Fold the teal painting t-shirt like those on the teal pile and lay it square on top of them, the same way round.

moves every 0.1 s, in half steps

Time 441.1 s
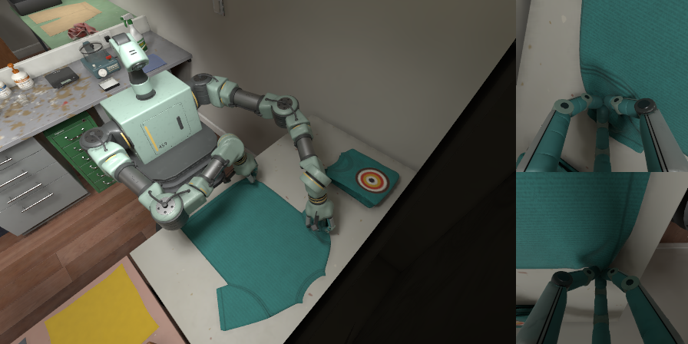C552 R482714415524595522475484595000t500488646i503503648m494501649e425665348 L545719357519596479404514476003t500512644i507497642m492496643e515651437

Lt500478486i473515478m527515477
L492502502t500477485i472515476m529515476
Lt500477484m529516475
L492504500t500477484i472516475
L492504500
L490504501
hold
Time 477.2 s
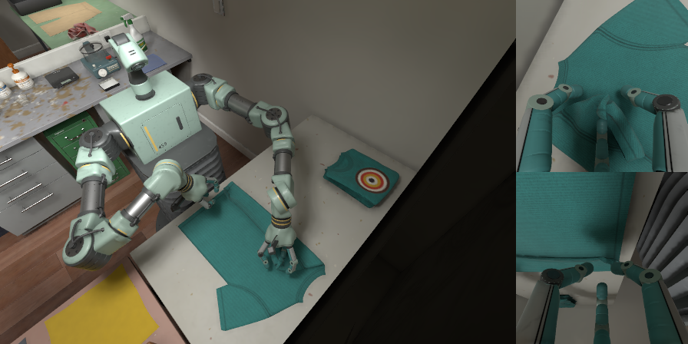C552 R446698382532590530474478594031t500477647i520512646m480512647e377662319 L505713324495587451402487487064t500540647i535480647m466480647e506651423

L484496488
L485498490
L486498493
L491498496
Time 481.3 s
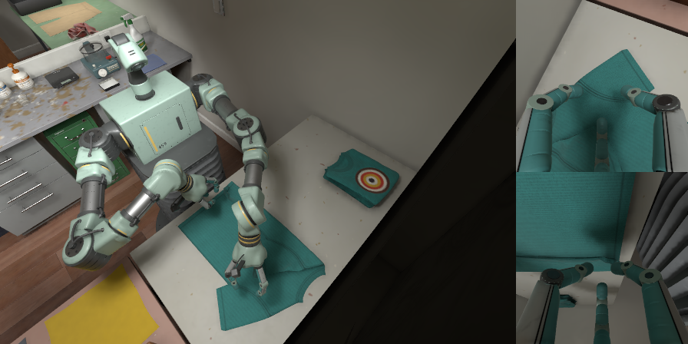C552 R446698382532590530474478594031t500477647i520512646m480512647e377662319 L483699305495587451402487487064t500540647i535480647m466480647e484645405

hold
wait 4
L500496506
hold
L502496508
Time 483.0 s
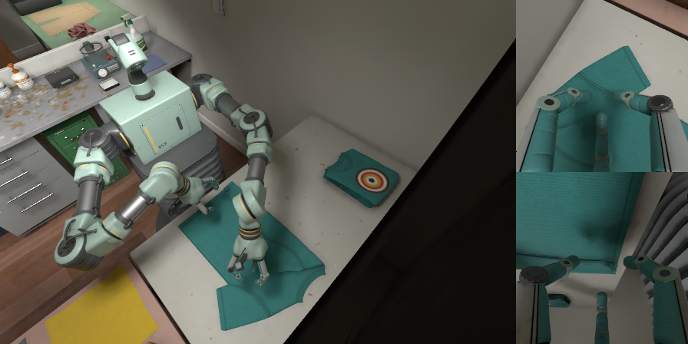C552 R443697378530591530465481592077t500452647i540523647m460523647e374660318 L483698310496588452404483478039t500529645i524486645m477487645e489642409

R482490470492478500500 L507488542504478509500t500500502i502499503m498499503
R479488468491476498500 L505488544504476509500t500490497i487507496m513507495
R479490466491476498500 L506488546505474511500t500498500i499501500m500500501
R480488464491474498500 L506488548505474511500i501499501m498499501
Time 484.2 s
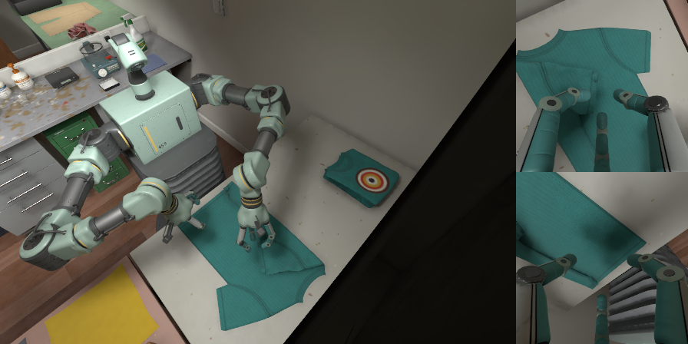C552 R434693357517595526423496564084t500450647i543525647m457525647e360650316 L486694334500592460432470433039t500528647i524486647m476486647e504632425

R490494453487464499500 L501492558506464515500
R494494452487464499500 L501492558506464515500
R496494452485462498500 L499494558508464514500
R497494451485462498500 L499496558508464516500
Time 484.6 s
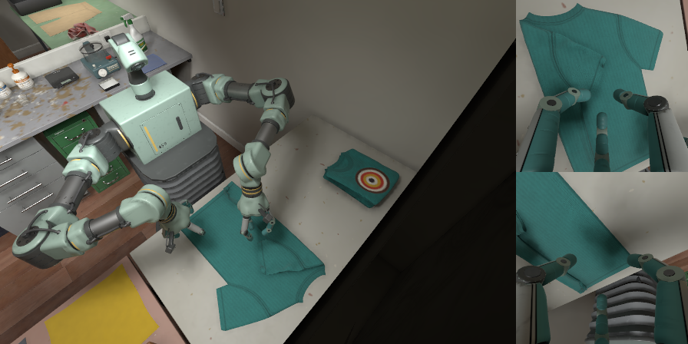C552 R433692348513597522411501546084t500450647i543525647m457525647e359646316 L486693344500593463450468419039t500528647i524486647m476486647e508630432

R497496451485460498500 L497496559508462516500
R501496450485460500500 L497496559508460516500
R504498451485460500500 L495496559508460514500
R508498450485460500500 L495498559507460517500
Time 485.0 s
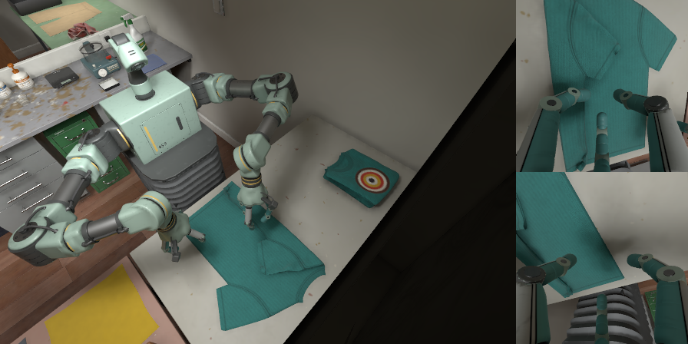C552 R433692339509598517403505523084t500450647i543525647m457525647e359642317 L486693354500595467474468409039t500528647i524486647m476486647e511628437

R510500450485460498500 L492500558507462517500
R512502449485460498500 L490500556507462517500
R514504451485458498500 L490502556508462516500
R518504450485458498500 L488504555508460516500
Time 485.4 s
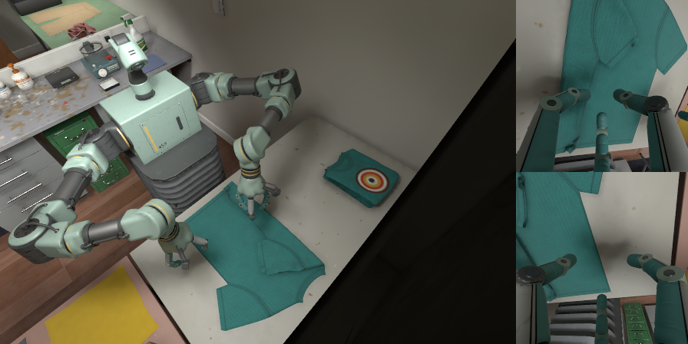C552 R435693329507599510400507499084t500450647i543525647m457525647e361640317 L484693363497596471498471404039t500528647i524486647m476486647e514628443

R520504451485458500500 L488506555508460516500
R523506453485460500500 L485506554508460516500
R525506452485460500500 L487506553508460516500
R527508454485460498500 L485506552508462516500
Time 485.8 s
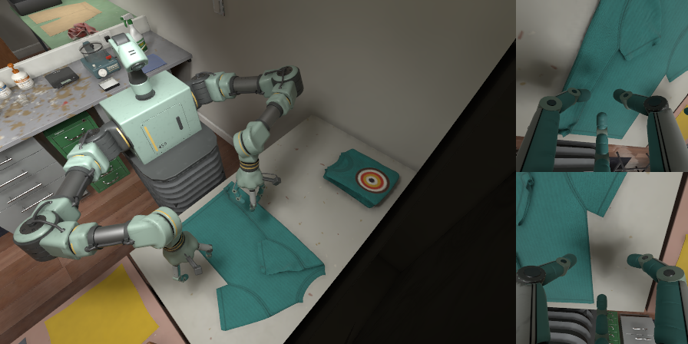C552 R439695321505600503403506475084t500450647i543525647m457525647e365638318 L482695372494596474524476406039t500528647i524486647m476486647e517630448

R529508453485460498500 L484508550508462516500
R532510456487462497500 L482510548508462514500
R533510454487462497500 L481510546506462515500
R534510456487462497500 L479512547506462515500
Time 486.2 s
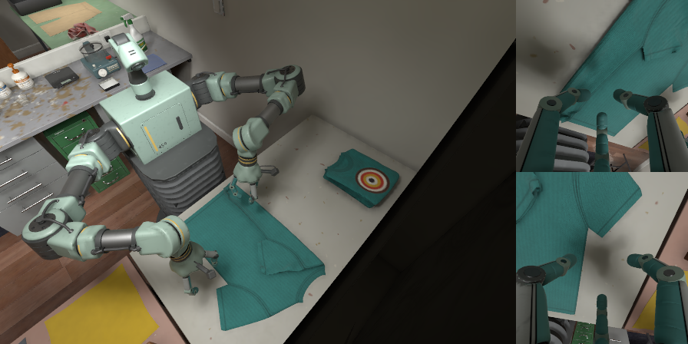C552 R445697312506600497412504453084t500450647i543525647m457525647e370637319 L479697380491597477546483413039t500528647i524486647m476486647e519632453

R536512457485462498500 L479512545506464515500
R537512461487464499500 L478512543508466514500
R539512461487466499500 L480512541508466514500
R539512461487466499500 L479512539508466514500e509516518
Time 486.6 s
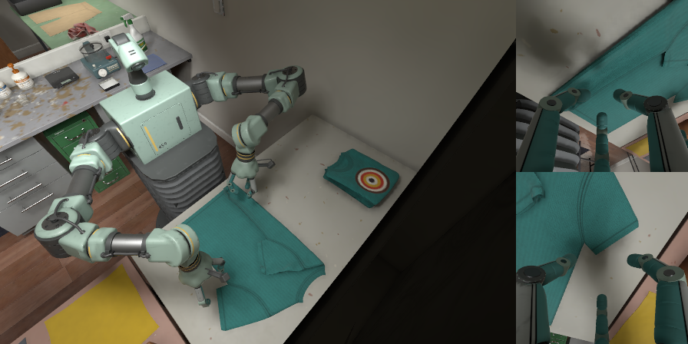C552 R451699305508599492424501435084t500450647i543525647m457525647e376638320 L475699387488597478565491424039t500528647i524486647m476486647e521635457

R542512462487466497500 L479514539506466515500e507516517
R540514465487468497500 L477514537505468513500
R540514465489470499500 L478514535505470513500
R541514467489470499500 L478514533505472511500
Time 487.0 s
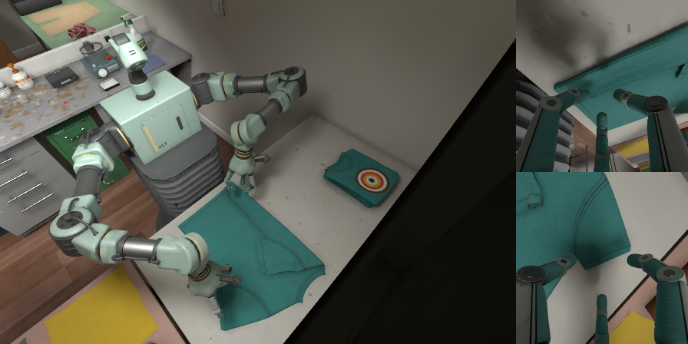C552 R459702298511598487438496422084t500450647i543525647m457525647e382639321 L472702393484596479578499438039t500528647i524486647m476486647e523637460

R541514468489470499500 L479514530505472511500
R540514471489472499500 L477514529505474511500
R538512473489474499500 L479514528505474511500
R537512474491476498500 L478514526505476511500
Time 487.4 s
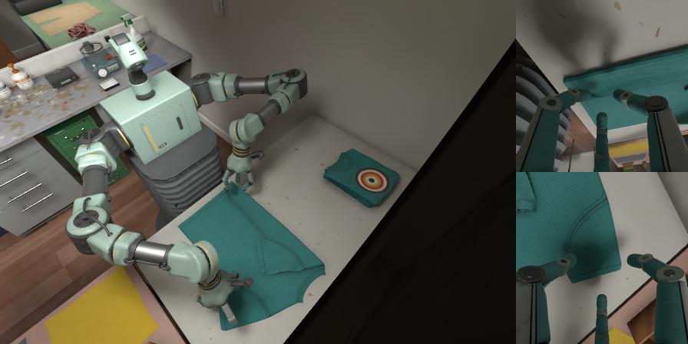C552 R466705292514598483452492413084t500450647i543525647m457525647e389642323 L468705397481596479587506451039t500528647i524486647m476486647e524641463

R537512476491476498500 L480512526504476509500
R535512476491478498500 L479512522504478509500
R534510479491478498500 L481510522504480509500
R532508479493480498500 L482510519504482507500
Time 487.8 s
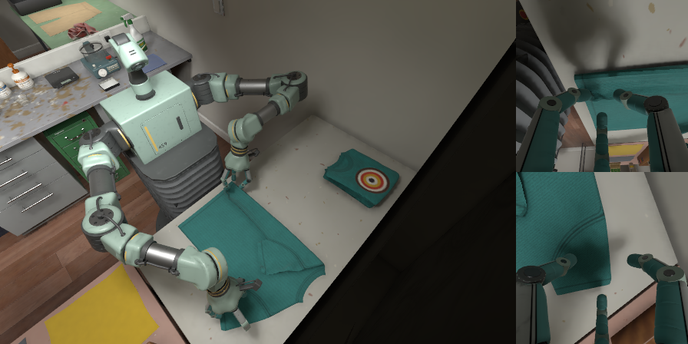C552 R473707288517597481464488408084t500450647i543525647m457525647e396645325 L465707401479595479592513463039t500528647i524486647m476486647e525645464

R526508483494482500500 L484508517504484507500
R518506489 L487506512501488504500
hold
L497500503500498500500
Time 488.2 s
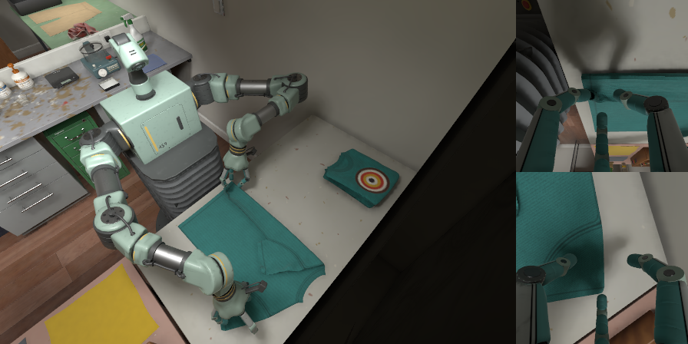C552 R476708286518596480470486406084t500450647i543525647m457525647e401647328 L463708403478595478594515469039t500528647i524486647m476486647e525647465

hold
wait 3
L498498501
R496496501 L498498499
hold
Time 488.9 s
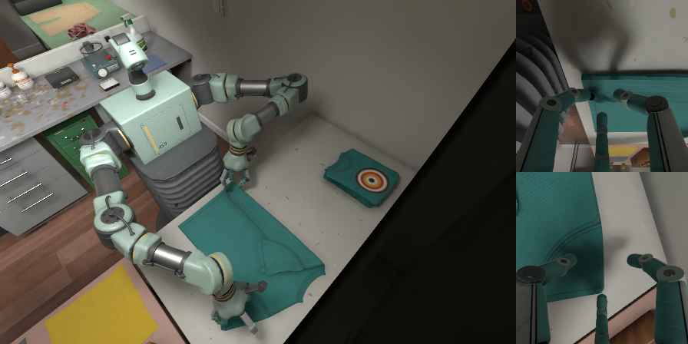C552 R476708286518596480470486406084t500450647i543525647m457525647e401647328 L463708403478595479594515469039t500528647i524486647m476486647e525647465

L498498499
hold
hold
L498502501
L496506501498500499500
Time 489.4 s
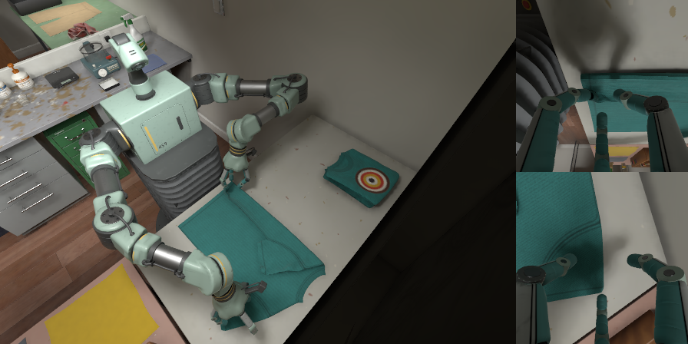C552 R476708286518596480470486406084t500450647i543525647m457525647e401647328 L463709402478595479594515469039t500528647i524486647m476486647e525647465

L496510499495500497500
L494512500495500495500
L493512498495500495500
L491512498494500493500
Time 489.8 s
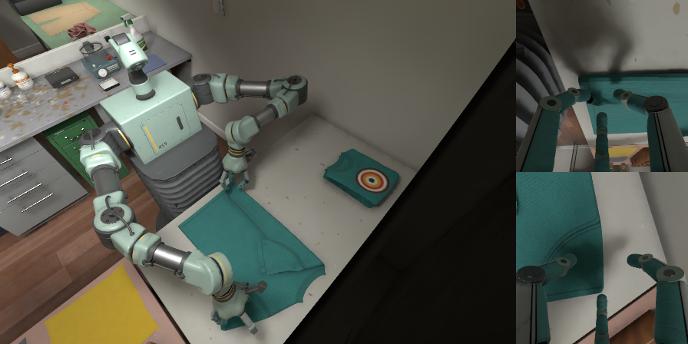C552 R476708286518596480470486406084t500450647i543525647m457525647e401647328 L463711402480595476594512469039t500528647i524486647m476486647e525648464

L491512496492500494500
L488512495492500494500
L488512493492500494500
L485510491494500491500
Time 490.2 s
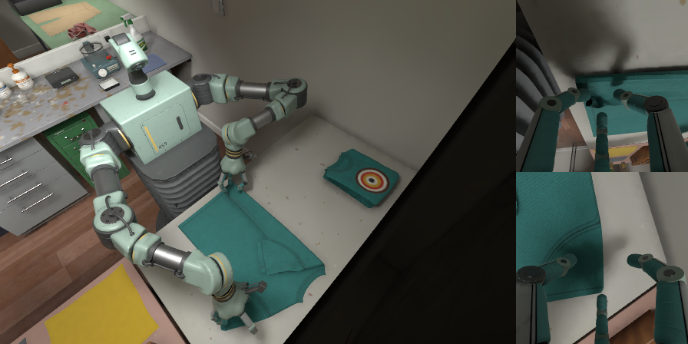C552 R476708286518596480470486406084t500450647i543525647m457525647e401647328 L461714401483594472595507469039t500528647i524486647m476486647e525650462

L485508491
L483504490497500497500
L485504490
L483502490
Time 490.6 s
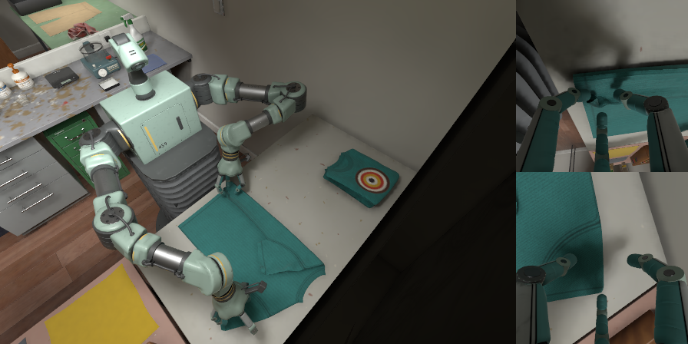C552 R476708286518596480470486406084t500450647i543525647m457525647e401647328 L459715399485594470595505468039t500528647i524486647m476486647e524651457

L483502490
L482502488
L482502488e491500475
L480500487e491500473
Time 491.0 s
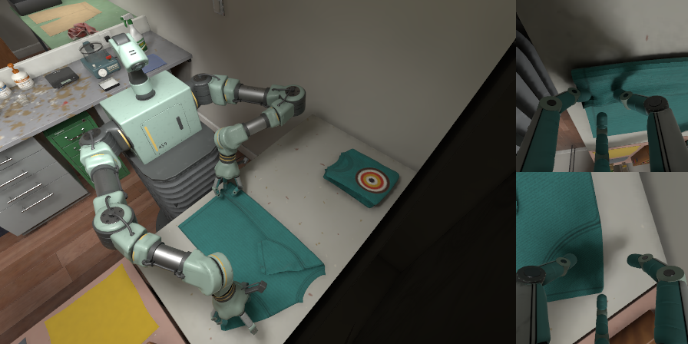C552 R476708286518596480470486406084t500450647i543525647m457525647e401647328 L456716397485594470595505469039t500528647i524486647m476486647e522651453

L480498487e491494473
L478498487e491502473
L480498487e491500475
L478500487
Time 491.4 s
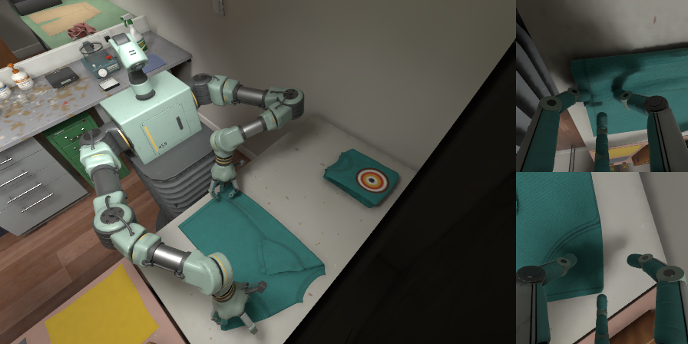C552 R476708286518596480470486406084t500450647i543525647m457525647e401647328 L453716394485594470595505469039t500528647i524486647m476486647e520651448

L479498485
L479496485
L480498487
L480498487
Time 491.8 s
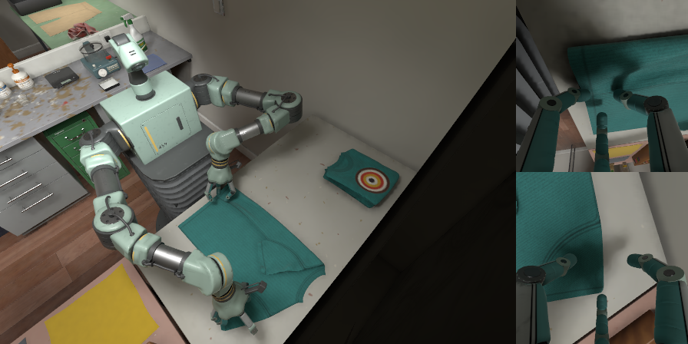C552 R476708286518596480470486406084t500450647i543525647m457525647e401647328 L449716391485594470595505469039t500528647i524486647m476486647e518651443

L480498487
L480498487
L482494488
L485492490t500501500i501500500m499499500
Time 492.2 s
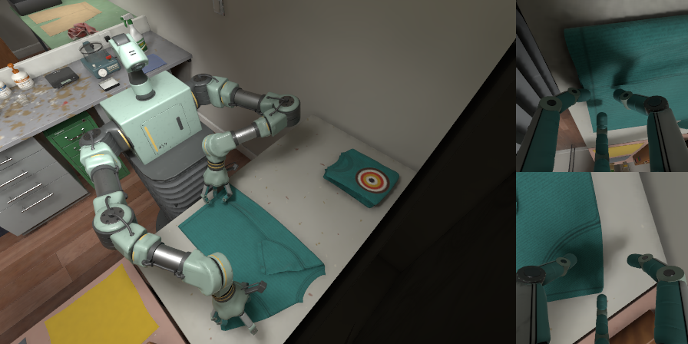C552 R476708286518596480470486406084t500450647i543525647m457525647e401647328 L446716389485594470595505469039t500528647i524486647m476486647e516651439

L487486489501500502500
L484484488
L481480482502500501500
L475480478502500501500t500501500i501499500m499500500
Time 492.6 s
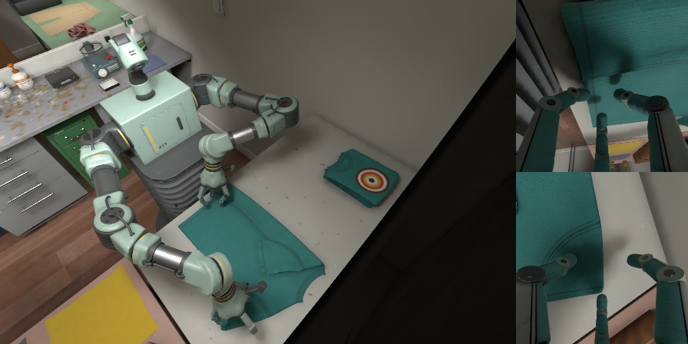C552 R476708286518596480470486406084t500450647i543525647m457525647e401647328 L444713386485595471595506469041t500529647i525486647m475486647e515650436

L471478470503500503500
L469480469503500503500t500501500i501499500m499499500
L466480464503500503500t500501500
L461482463503500503500t500501500i501499500m499499500
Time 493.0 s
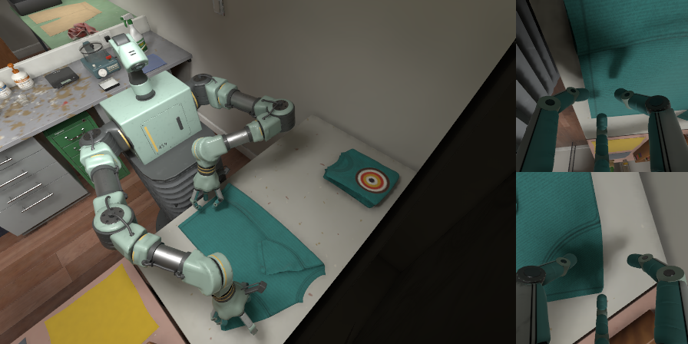C552 R476708286518596480470486406084t500450647i543525647m457525647e401647328 L439710380483595473595508469044t500530647i526485647m474485647e510649430

L458484459503500503500
L455484456503500503500t500501500i501499500m498500500
L455488454503500503500t500501500m499500500e461494454
L454490452503500503500t500502500i501500500m499499500
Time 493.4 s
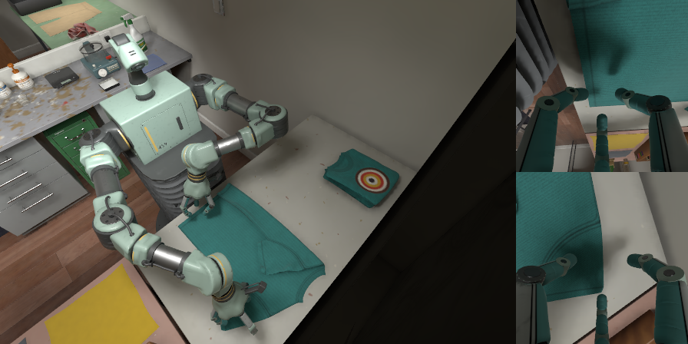C552 R476708286518596480470486406084t500450647i543525647m457525647e401647328 L431708372481595475594511469046t500531647i527484647m473485647e504648422

L453494454503500503500t500501500
L455498454503500503500t500501500i501500500m499499500
L456500458503500503500
L460500459503500503500
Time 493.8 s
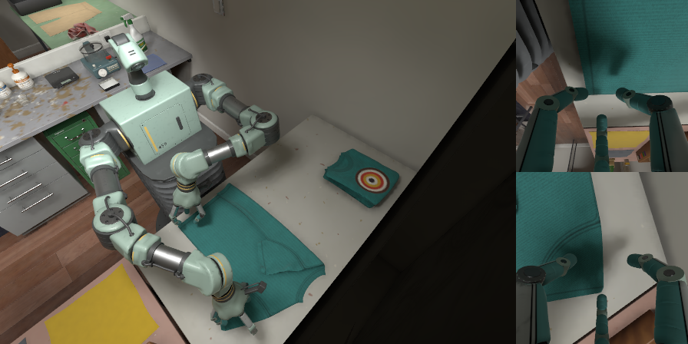C552 R476708286518596480470486406084t500450647i543525647m457525647e400647328 L423708364479595477594513469048t500532647i527484647m472484647e496648414

L464500464
L469502469501500504500t500501500i501499500m499500500
L473502476501500502500
L478502481501500502500
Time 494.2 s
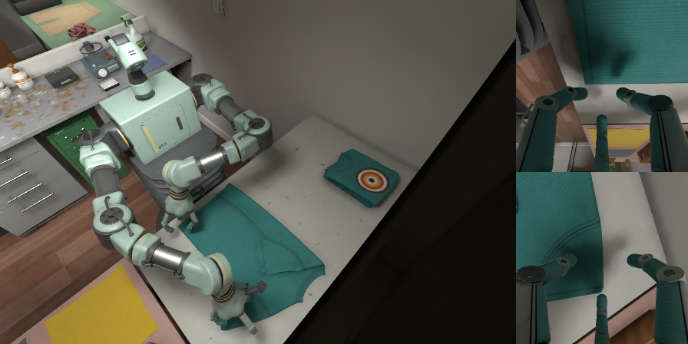C552 R476708286519596480470486406084t500450647i543525647m457525647e400647328 L418709358478595479594515469050t500533647i528483647m472484647e491649409

hold
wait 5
L501496504
hold
hold
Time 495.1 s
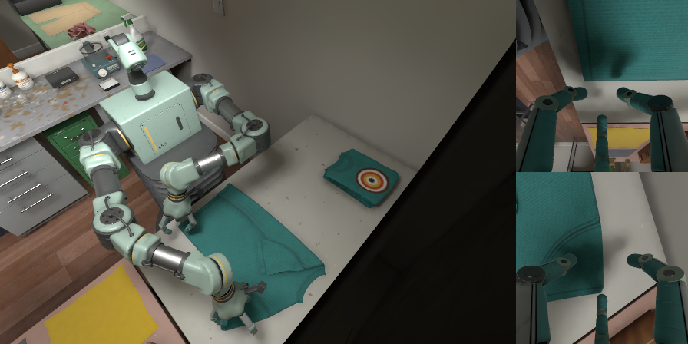C552 R476708286519596480470486406084t500450647i543525647m457525647e400647328 L417709357478595479594515469050t500533647i528483647m471484647e489649408

R497498505 L501498502
R497500505 L501502502
R497504505 L501506502
R497510505 L501510502
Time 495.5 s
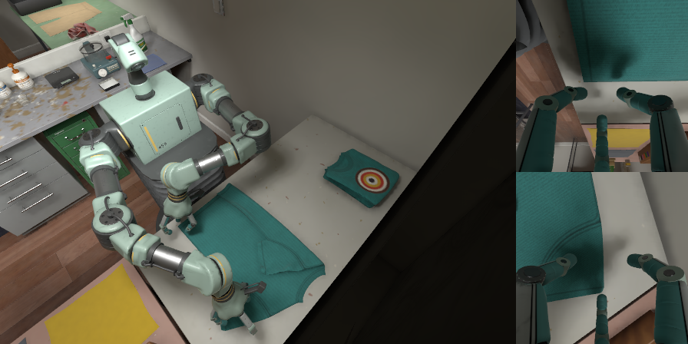C552 R475709286519596480470486406084t500450647i543525647m457525647e400647327 L417709357478595479594515469050t500533647i528483647m471484647e489650408

R495514505 L502514499
R495518505 L502518499
R495518505 L502520499
R495520505 L500522500
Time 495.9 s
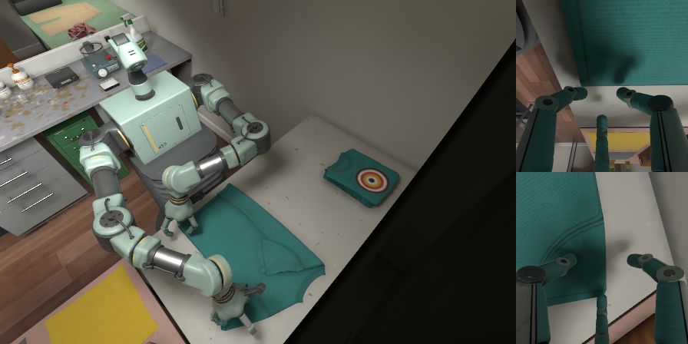C552 R475713286518596480470486406084t500450647i543525647m457525647e400649327 L418713357478595479594515469050t500533647i528483647m471484647e489652408

R495518505 L502522499
R495518505 L502520499
R495516505 L502518499
R495514505 L500514500
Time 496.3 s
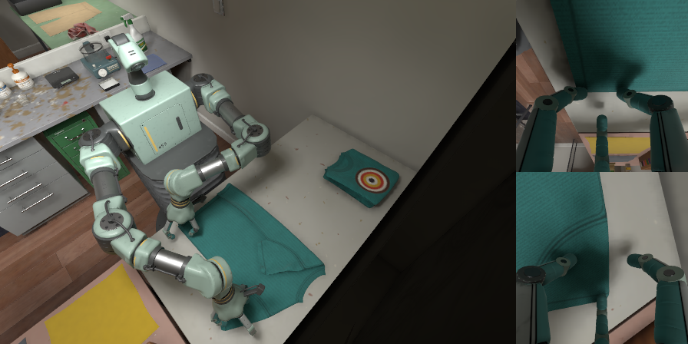C552 R474716286519596480470486406084t500450647i543525647m457525647e399651326 L418717356478595479594515469050t500533647i528483647m471484647e489655408

R497510505 L500510500
R497506505i499500500m501500500 L500506500
Rt500507499i491495499m508495499
R500502506t500514498i482490497m518489497
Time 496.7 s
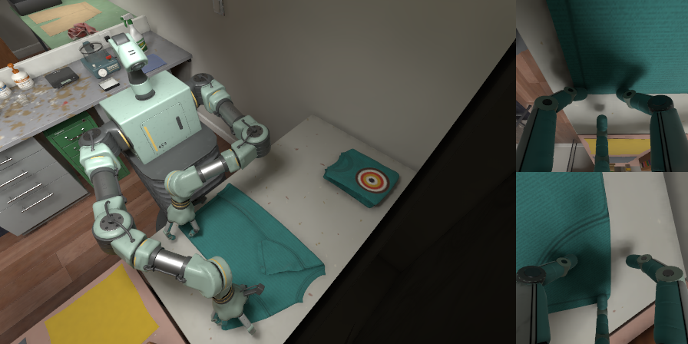C552 R474717287519596480470486406076t500453646i539523646m461523646e398651326 L418718356478595479594515469050t500532647i528483647m471484647e489656407

R500502506t500525495i470483491m530482491 Li501501500
R500502506t500525494i472484490m528484490
R500500506t500516496i485491495m516491495
R500498508t500506500i496498501m504498501
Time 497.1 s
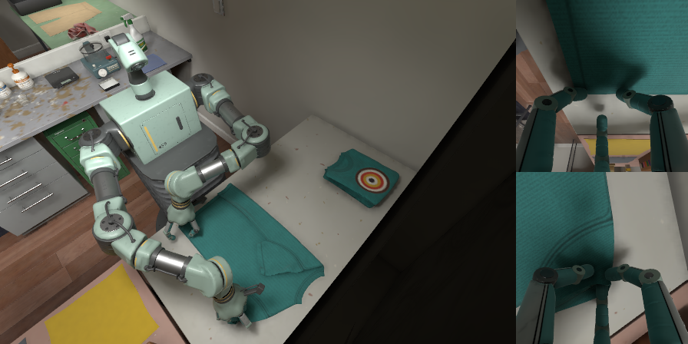C552 R474718287519596480470486406016t500479641i512507638m488507638e398652326 L418718356478595479594515470049t500532646i528483646m471484647e489656407

Rt500496503i506504505m494503505 Lt500502500
R500496508t500491504i512507506m488507506
R500496508t500483504i520511506m479512506 Li502502500
R501498510t500492503i512506504m488507504 Li501501500m501501499
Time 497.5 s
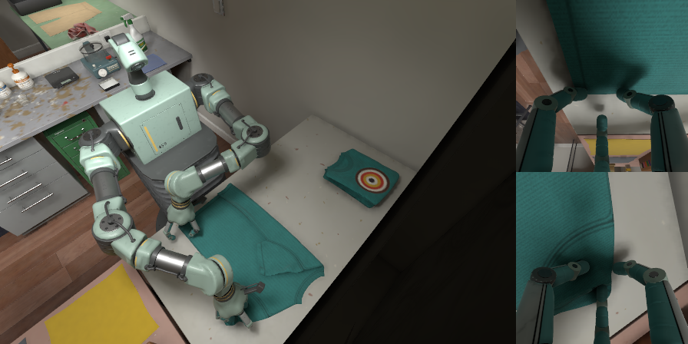C552 R474718288519596480470486406045t500468646i526515645m474515646e398652326 L418718356478595479594515470050t500533646i528483646m471484647e489656407

Rt500491502i510506502m490506502 Lt500495499i493505498m509505497
R500502508t500496501i503502501m496502501 L504502501t500487496i483510494m518511493
R500502508t500495501m495502501 L505502503t500477491i472517486m529516485
R501502510t500499501i499499500m499500501 L507500502t500472486i468519478m532518478
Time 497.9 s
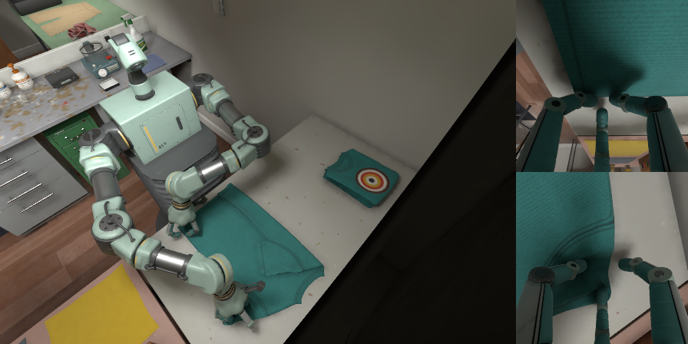C552 R475718289519596480470486406054t500466646i531518647m471518646e398651326 L418718356478595479594515470006t500516640i508495638m493496638e489656408

R501502512t500503499i494497498m504497499 L505498503t500481492i479512487m521512487
R501504512t500508498i488493496m510493497 L507498502t500514509i515489511m483489511
Rt500515495i481489492m519488492
R500502508t500520493i476486489m524485488 L507498502t500512506i513491508m486490509
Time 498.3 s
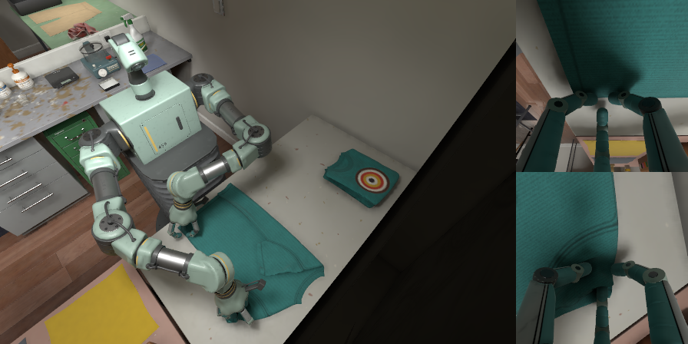C552 R475718290518596480470486406025t500477643i517510642m484510642e398652326 L419718356478595479594515469023t500520645i517490645m483491645e490656408

R500500508t500517494i481489491m520488490 L505498503t500503501
R500498508t500508499i492495498m508495498 L507500502t500533504i490506495m511506495
R501496510t500500502i499501503m501501503 L505502503t500524503i473516485m528516484
Rt500497503i502503504m498502504 L507502502t500495493i455526475m546527474
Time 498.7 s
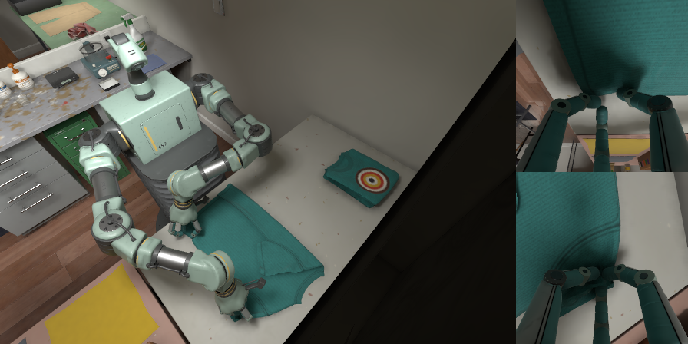C552 R475719291519596480470486406006t500487642i510504641m491504640e398652326 L420718356478595478594515469015t500534647i505499640m494498640e490656408

R502498506t500498503i502503504m498502504 Lt500484491i464521480m536521480
Rt500500503i501501503 Lt500481491i466514478m535515478
Ri501501502m499501502 Lt500496499i469506480m531506480
Ri500500502m499501502 Lt500499506i517482502m486482502
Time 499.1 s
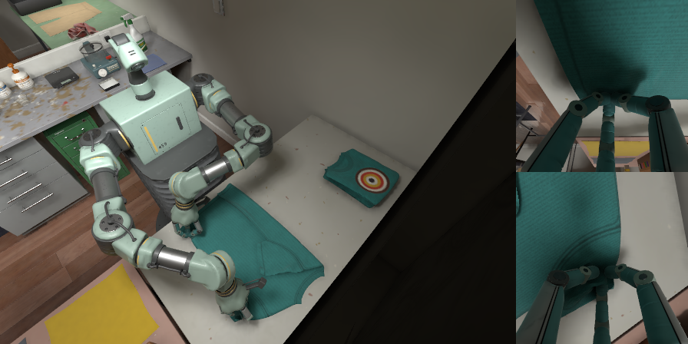C552 R475719291519596480470486406010t500487645i512507644m489506644e398652326 L421719356478595479594515469014t500522642i505510645m495510645e491656409

Rt500499501i501501501 Li521478501
Rt500498501i501501501m499501501 Li523476500
Rm499501501 Li511485501m492491501
Ri501501501 L499502502i504491501
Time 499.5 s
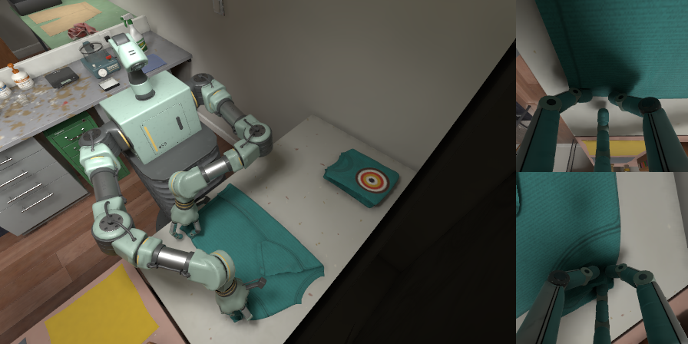C552 R475719291519596480470486406011t500487645i513507645m489507645e398652326 L421718356478595478594515469027t500519646i522487645m482491646e491656409

Rm498501501 Lt500502501i500495502m499497500
Li500497502
R497500505t500496501i502501500m497501501 Lt500503501i499499502
R496502509t500495501i502501500 L499500502t500504501m499499500
Rt500490502i507503501m492504502 L499496502t500505501i500500502
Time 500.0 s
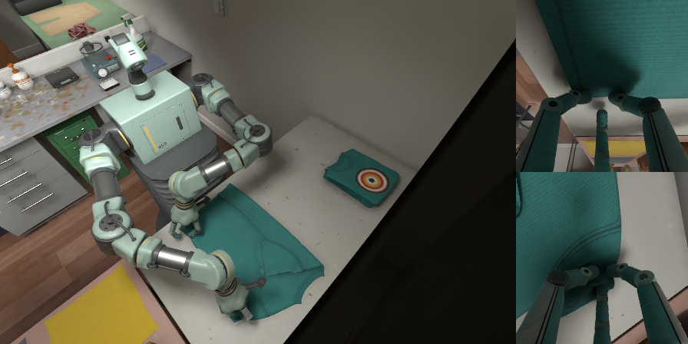C552 R475719291519596480470486406014t500486645i514508646m488508645e398651326 L421718356478595478594515469028t500520646i520486646m482489646e491656409

R496504507t500493502i504502501m494503502 L499492502t500506501i502500501m499499500
R498504507t500492502i504502500m492503501 L501486502i502501501m499499500
R500506506t500495502i499500500m495502501 L501482502t500504501i502501501m499499500
Rt500494503m494502502 L501480502502498499500t500508500i508497500m492495500
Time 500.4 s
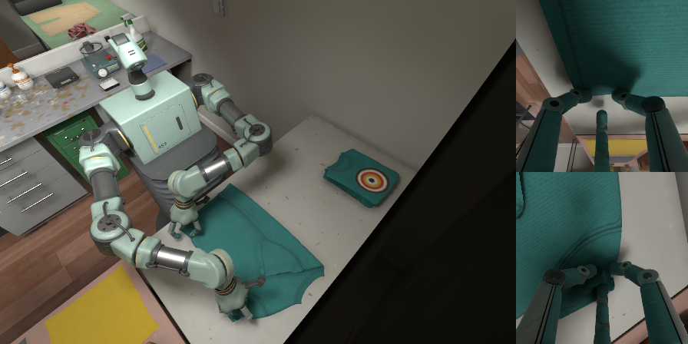C552 R475718292519596480470486406022t500482645i519511646m484510645e397651326 L421717356478595479594515469033t500525647i521487647m481488646e491655409

R500506506t500496502i498499499m498500501 L499484504504496499500t500515499i514493499m485491500
R498506507t500505498i488493494m509494496 L499488504508492500500t500516499i515492499m484491500
Rt500514493i479488487m520487488 L500490506510490499500
R496506507t500522487i471483478m529482478 L502490508512488499500m494497500
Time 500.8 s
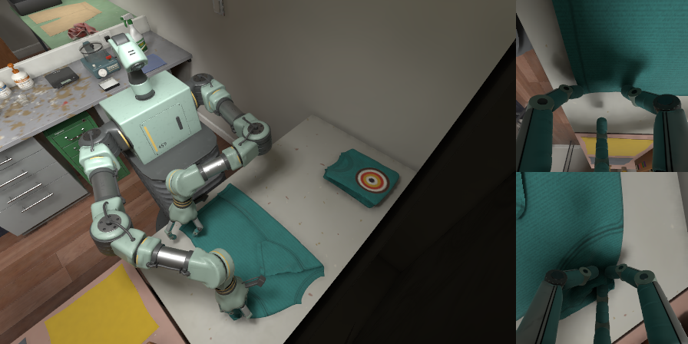C552 R475719292519596480470486406006t500488642i509505642m491505642e397652326 L421715356479596482595516474066t500542647i535479647m466480647e490653408

Rt500521487i474485479m527484478 L503488510514486498500
Rt500520488i474486479 L501488512514484498500
Rm526485478 L499490513516484498500
Rt500520487i474486478m527485477 L500490515516484498500
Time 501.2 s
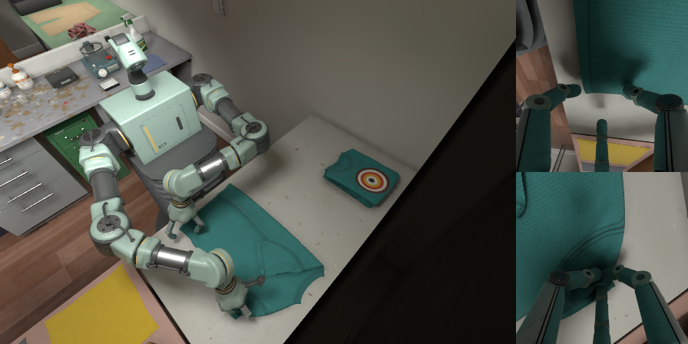C552 R475719293519596480470486406003t500490642i508504642m492505642e397652325 L421713358481597488597517483070t500543646i537478647m463479647e488651407

L500490516518484499500
Rt500520487 L501490518518482499500
L499492521518480499500
L499492521518480497500
